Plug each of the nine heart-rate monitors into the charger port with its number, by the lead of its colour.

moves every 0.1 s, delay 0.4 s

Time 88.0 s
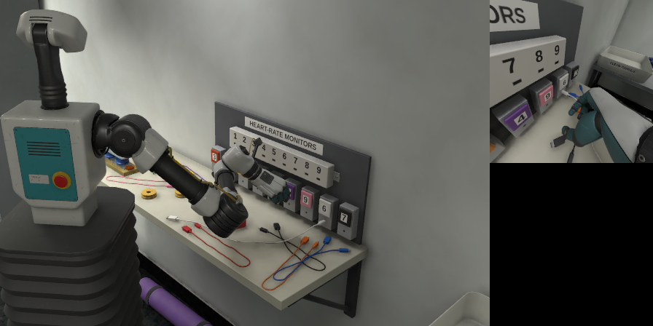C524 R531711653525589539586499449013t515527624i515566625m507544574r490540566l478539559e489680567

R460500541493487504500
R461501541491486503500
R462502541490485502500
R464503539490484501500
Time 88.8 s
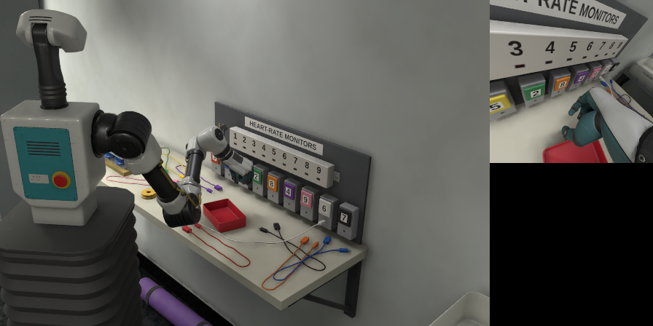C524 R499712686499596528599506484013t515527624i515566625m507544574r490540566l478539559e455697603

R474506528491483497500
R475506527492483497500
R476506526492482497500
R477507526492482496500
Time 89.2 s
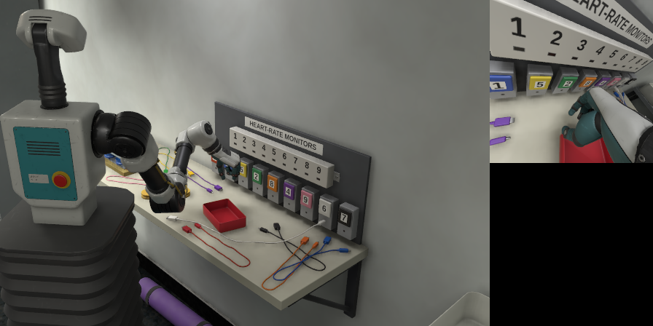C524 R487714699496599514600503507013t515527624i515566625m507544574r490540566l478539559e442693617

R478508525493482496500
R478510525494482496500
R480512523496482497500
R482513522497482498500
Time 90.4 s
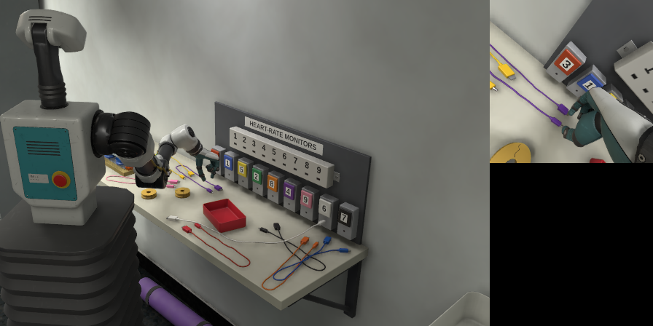C524 R467727725506599492577500564013t515527624i515566625m507544574r490540566l478539559e428681634

hold
R500510500
R502521500500501500500
R503526500
R502522501
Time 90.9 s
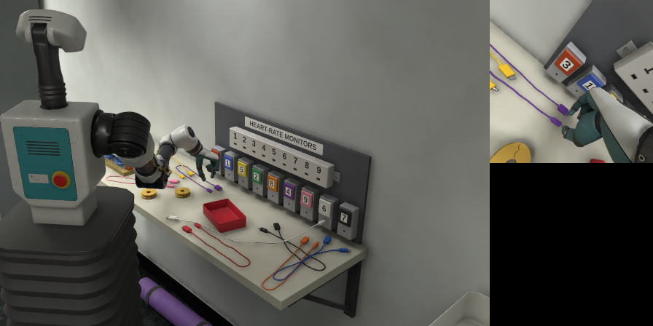C524 R467727725506599492577500564013t515527624i515566625m507544574r490540566l478539559e428681634

R499519500
R498514499
R498507499
R499501499
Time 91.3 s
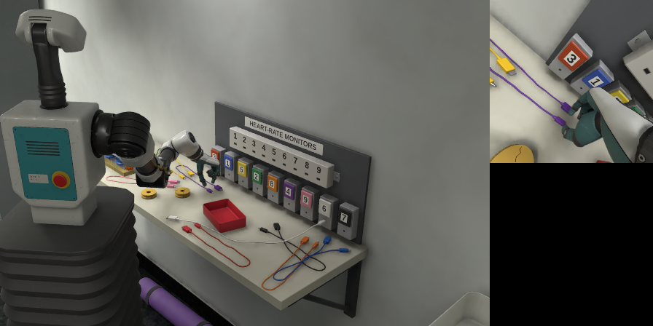C524 R468734725506599492577500564013t515527624i515566625m507544574r490540566l478539559e429680635

hold
hold
hold
hold
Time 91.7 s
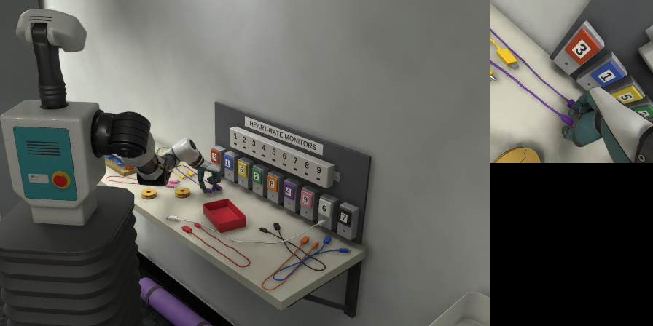C524 R468740725506599492577500564013t515527624i515566625m507544574r490540566l478539559e429679636

R499498498
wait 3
Rt500505500i500497500
hold
Ri500496500
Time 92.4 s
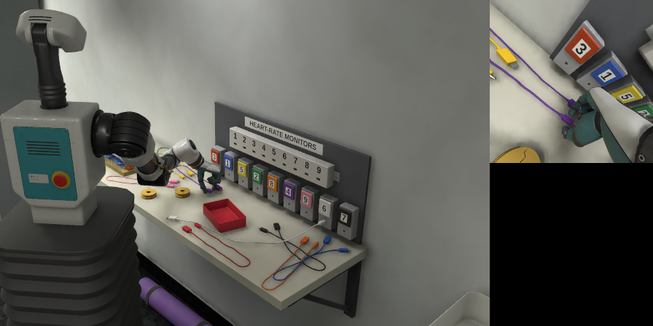C524 R468740725506599492577500564013t515527624i515566625m507544574r490540566l478539559e429679635

Rt500504500i500496500
Rt500504500i500496500
Rt500504500i500496500
Rt500504500i500496500
Rt500504500i500496500
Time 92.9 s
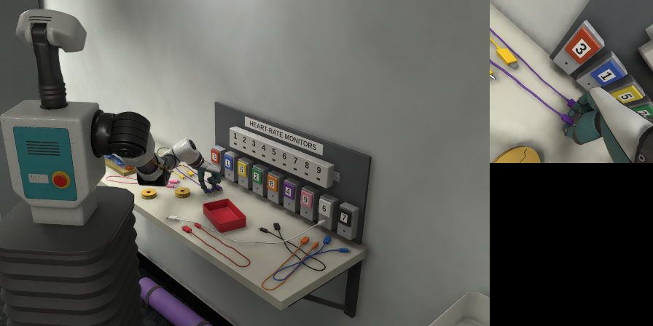C524 R468740725506599492577500564007t515532624i515563625m507544574r490540566l478539559e429679635

Rt501506498i501494498
Rt502518493i503483493m500500497r500500498l501500498
Rt503528487i505473486r500500497
Rt504530486i506471485m500500497l501500497
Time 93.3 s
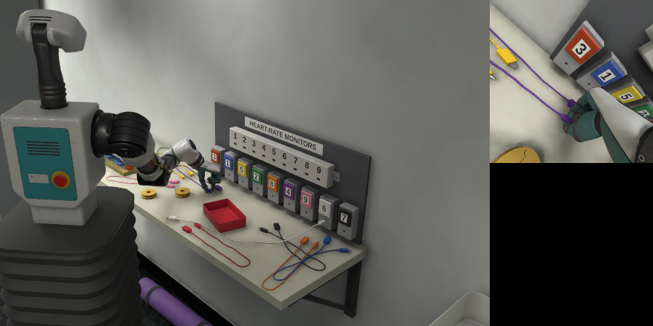C524 R468740725506599492577500564002t515535625i516559626m507544574r490540566l478539559e429679635

Rt504530486i506471485m500500497r500500497
Rm500500497r500500497l501500498
Rm500500497r500500497l500500498
Rm500500497r500500497l500500498
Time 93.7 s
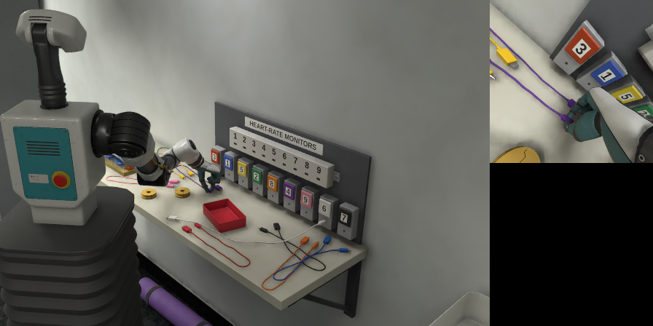C524 R468740725506599492577500564000t515537624i517558625m507544572r490540564l479539557e429679635

hold
Rm500500497r500501497l500501498
R500495498500496500500
R500492497500490500500m500500497l500501498
R501490496500486500500m500501498r499501499
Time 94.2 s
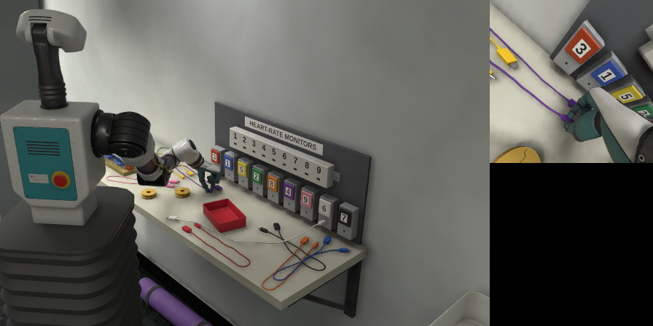C524 R468740725506599492577500564000t515537624i516557625m507544567r490540559l479539554e429679635

R501489497500484500500
R501488497500483500500
R501488496501483499500m500500499r500501499l500501499
R500489496501483500500
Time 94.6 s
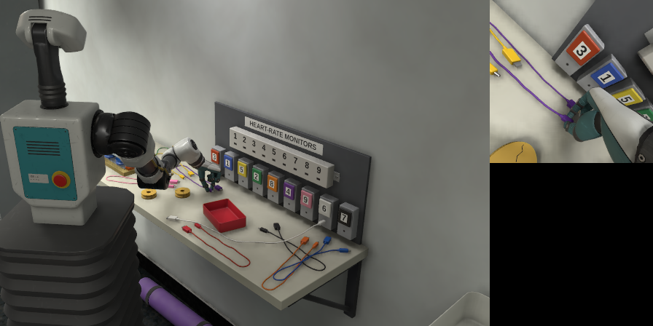C524 R468739725507599493571500570000t515537624i516557625m507544564r491541557l479540552e430681633

R500491496500483500500
R501491495500483500500
R501493494500483500500
R500495493500484500500
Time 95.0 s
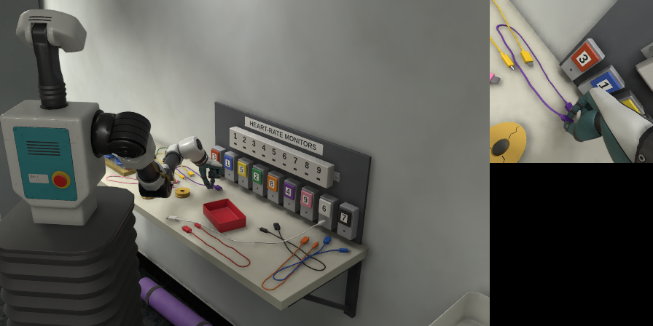C524 R469735724509599495553500584000t515537624i516557625m507545563r490542556l478541551e432686628

R500496493500484500500
R499496493500483500500
R500496493500483500500
R500496492500483500500
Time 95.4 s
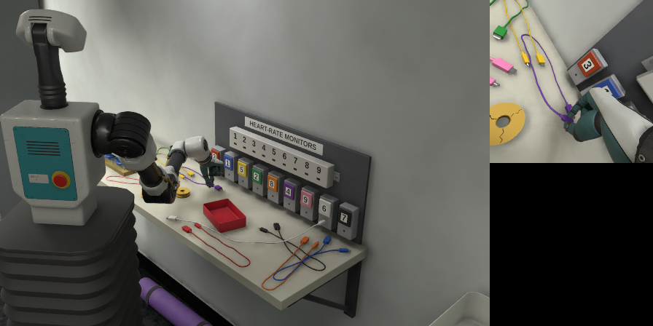C524 R469733722509600497532500595000t515537624i516557625m507545563r490542556l478542551e435689624

R500497492500483500500
R500498491500483500500
R499498491500484500500
R500497491500484500500
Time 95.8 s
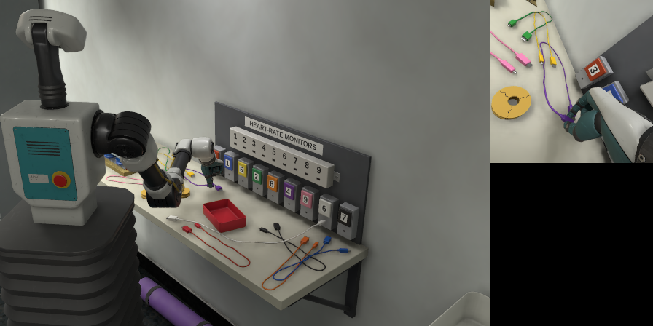C524 R470732720510599499510500600000t515537624i516557625m507545563r490542556l478542551e439691621

R499498491500483501500
R500498490500483501500
R500499490500483500500
R500498490500483500500
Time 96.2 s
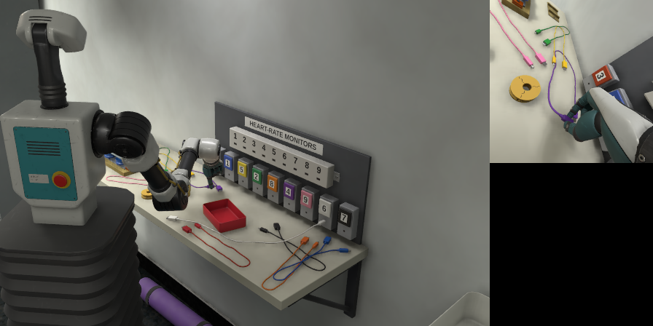C524 R470732717510599502486500599000t515537624i516557625m507545563r490542556l478542551e444692618

R500498490500483500500
R500498490500483500500
R501498491500484500500
R502498491500484500500
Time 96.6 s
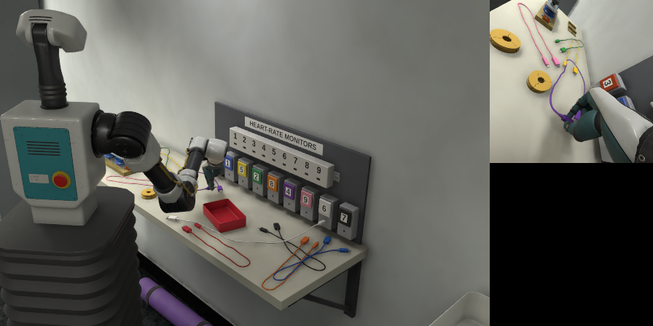C524 R470732713510599504464500593000t515537624i516557625m507545563r490542556l478542551e450692616

R502499493500484500500
R503506495499483500500t506530485r500501500
R505513498499484500500
R505519499500488500500
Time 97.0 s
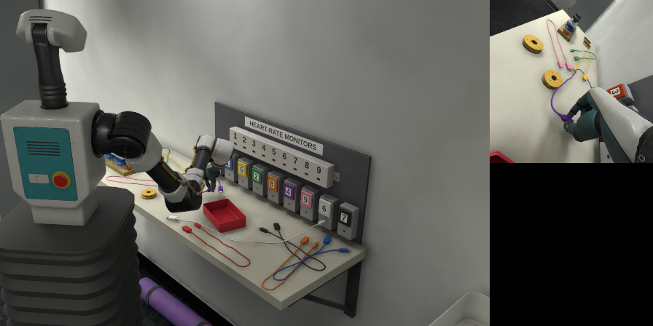C524 R471732710508599506443500582000t515537624i516557625m507545563r490542556l478542551e455691614

R503519500500493500500
R501512499500497500500
Rt503529486
hold
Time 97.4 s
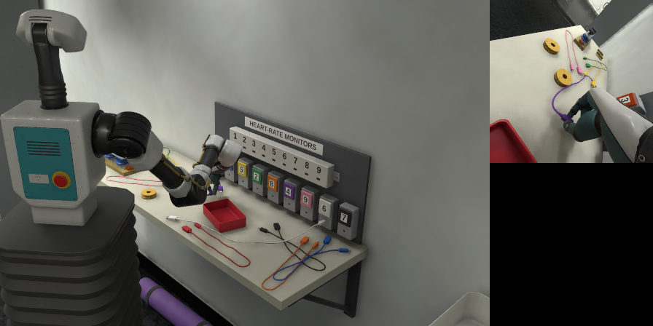C524 R473736709507600507426500568000t516538624i516558625m507545563r490543556l478542551e458687617

hold
Rt501515494i503484494
Rt501500500i500499500
Rt500498500i500502500
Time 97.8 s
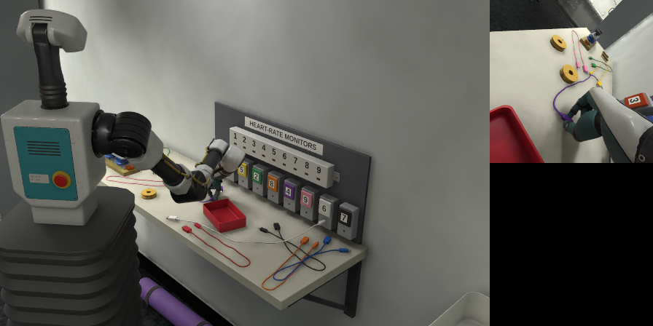C524 R473740709506600507423500564000t517538624i516558625m507545563r490543556l478542551e458685620

Rt500496500i499504500
Rt499490500i499510500m500500502r500499502l500499501
Rt498489500i499510500m500497504r500497503l501498505
Rt499493500i500507500m499500505r500498506l500499504
Rm499500506r500499504l501498504
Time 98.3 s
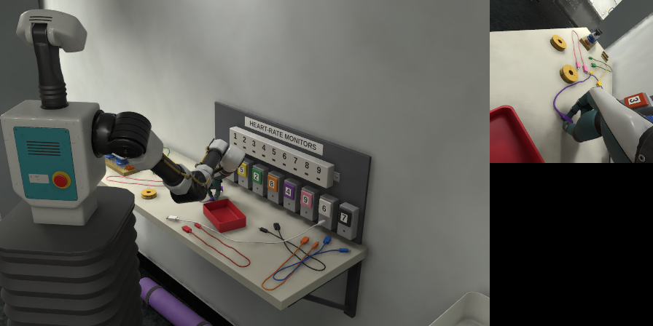C524 R473740709507600507424500564002t517535624i516559625m507545563r490543556l478542551e458685620

Ri500499500m500500506l501499504
Rm500500505r500500502l501499504
Rm500499503r500500502
Rm500500502r500500502
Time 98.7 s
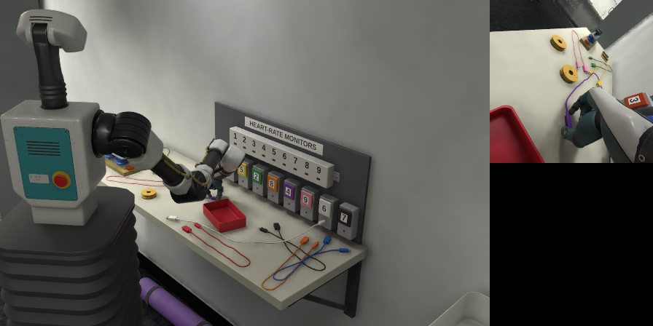C524 R473740709507600507424500564016t515525624i515569625m507543566r490540560l478540554e458685620

R499493499m500500502r500500502
R499485500r500500502
R499476500
R499472499
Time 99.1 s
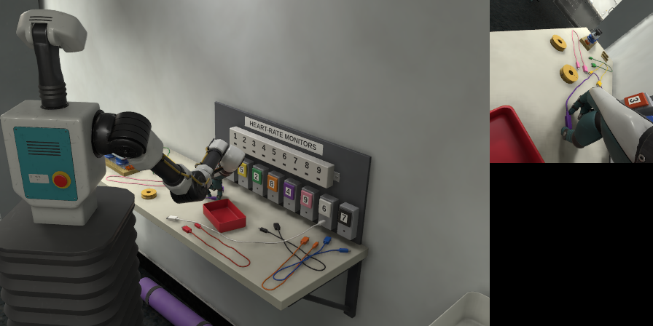C524 R473740709507600507423500564016t516525624i515569625m506543573r490540563l479539559e458685620

R499473498
R499477499
R499483500
R499490500
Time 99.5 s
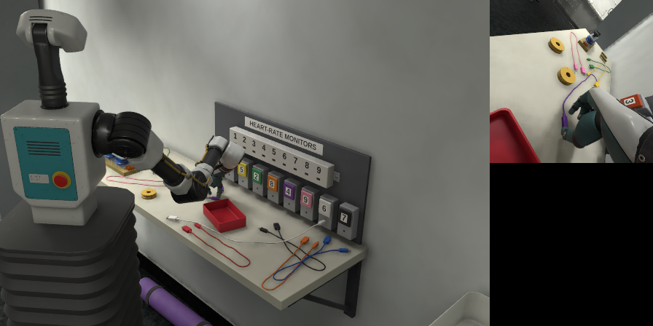C524 R473736709507600507423500564016t516525624i515569625m506543574r490540565l479539559e459685619

hold
hold
hold
R501491496498503500500t499502500i500497500
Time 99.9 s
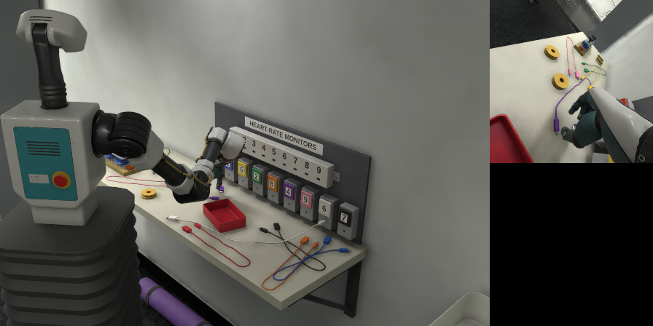C524 R473727709507599508423500564016t516525624i515569625m506543574r490540566l479539559e461685619

R503484493495506500500t500509498i501490498m500500498r500500499l500501499
R504482491493509500500t500503499i501496499m500501500r500500501l500501500
R504486491492510500500t501510498i501490497m500500498r500500498l500501499
R505489490491513500500t500497501i499504501m500500501r500500501l500500501
R505489490491514501500
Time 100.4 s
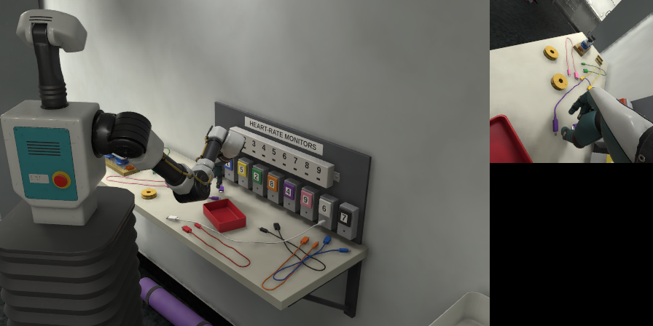C524 R474726708506600507424501565016t515525624i515568625m506543574r490540566l479539559e461685619

R505490490491515501500t499494502
R506491490491516500500
R506492490491517499500
R506492489491518500500
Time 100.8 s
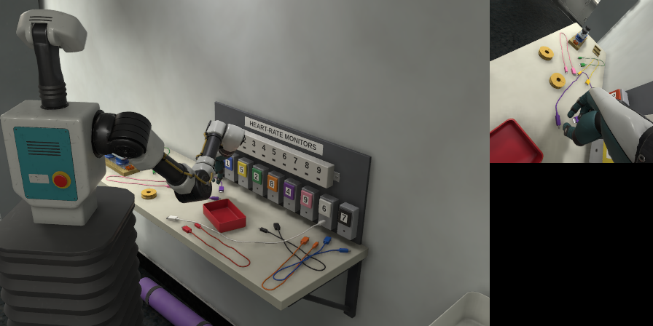C524 R476720705506600495434508575004t516533623i516560624m506543573r490540565l479540559e462684619

R505492489491518500500
R506493489492518499500
R506494490492517499500
R505494490493516499500
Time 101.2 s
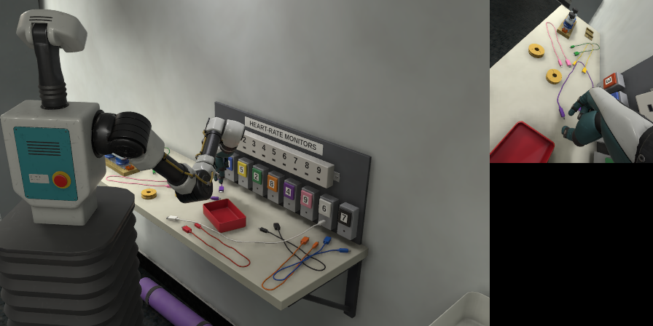C524 R478717700503598481452518586013t515527625i515566625m507543574r490540566l479539560e463684618

R504493492495513499500
R503494493496510499500
R501496496498506499500
hold
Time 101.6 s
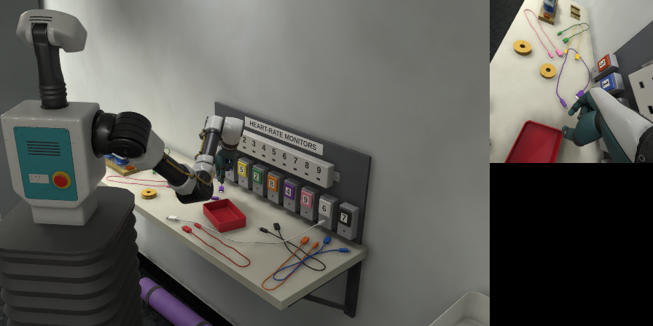C524 R481715696497595470475528593013t515527625i515566625m507543574r490540566l479539560e463684618

R498498499500500500500
hold
R499498499
B501501499
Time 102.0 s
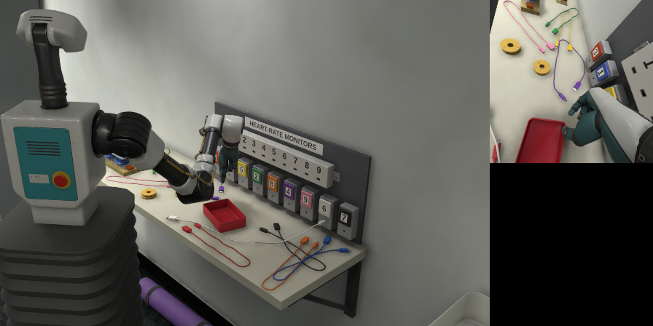C524 R483713693493593465489534593013t515527625i515566625m507543574r490540566l479539560e463684617

B504505496
B508512492
B512519488
B516525484
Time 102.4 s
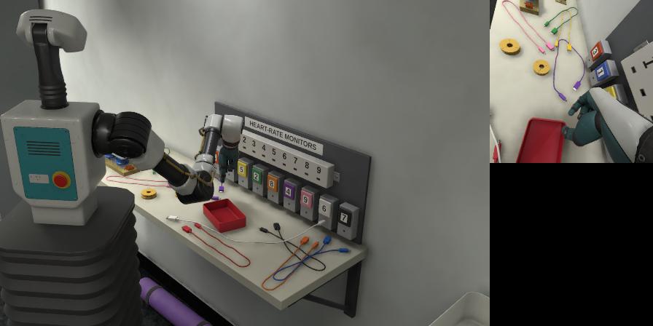C524 R482713693493593465489534593013t515527625i515566625m507543574r490540566l479539560e463684617

B520531480
B524536475
B528542471
B532546468
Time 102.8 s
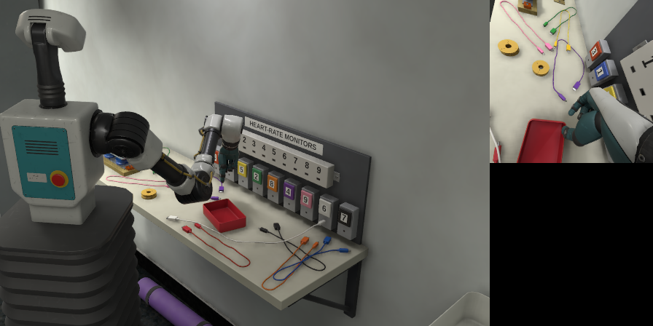C524 R482713694492594465491534594013t515527625i515566625m507543574r490540566l479539560e460684619

B535550466
B537553464
B539557462
B541559460
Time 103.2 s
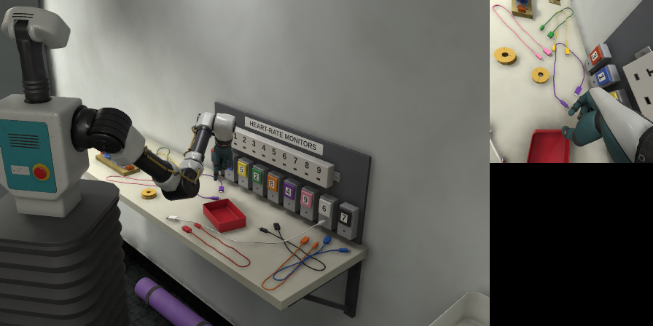C524 R475713698490594466497534594013t515527625i515566625m507543574r490540566l479539560e450684624

B543561458
B544563457
B543562457
B543562457
